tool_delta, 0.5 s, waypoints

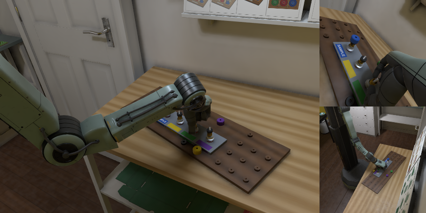R 48 628 766, 0 100 0, 29 0 96, 13, tips 22 33 128, 24 78 131, 8 53 86, -13 48 77. Base. Camera 1473, -7 57 82, 99 12 0

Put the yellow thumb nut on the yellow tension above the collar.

R500500493500500500499t500501500i500500500m500500502r500500502 B500500500
